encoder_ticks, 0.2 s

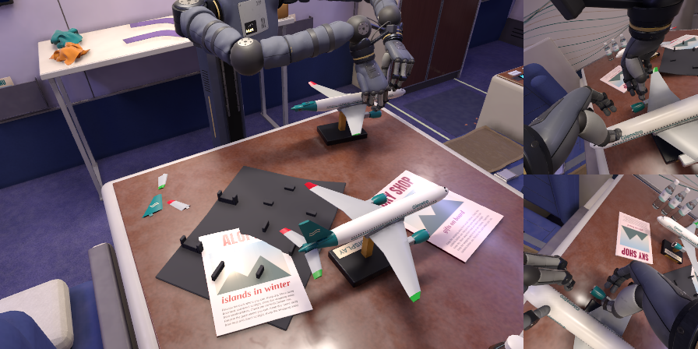R joints 84 14 -82 78 63 -86 89, 612 9 870, -20 26 -95, 89 -35 -28, 18, tips 15 30 124, 23 64 125, 6 62 125, -10 40 66, -22 39 59. L joints 81 49 -86 101 72 -38 36, 602 105 885, 6 -34 -94, -88 43 -21, 32, tips 15 -21 125, 24 -68 125, 6 -69 126, -10 -40 66, -22 -39 59. Torso joints 586. Base. Camera 1138 -938 1444, -58 52 -62, 70 71 -7
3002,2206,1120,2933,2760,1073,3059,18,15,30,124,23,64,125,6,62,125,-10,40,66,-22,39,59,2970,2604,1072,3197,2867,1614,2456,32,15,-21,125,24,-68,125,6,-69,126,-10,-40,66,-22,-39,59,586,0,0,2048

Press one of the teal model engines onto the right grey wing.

3004,2274,1107,3041,2727,1136,3031,10,15,34,124,23,60,125,6,57,125,-10,40,66,-21,39,59,2978,2551,1086,3079,3083,1557,2305,26,15,-23,125,24,-63,125,6,-64,126,-10,-40,66,-21,-39,59,586,0,0,2048
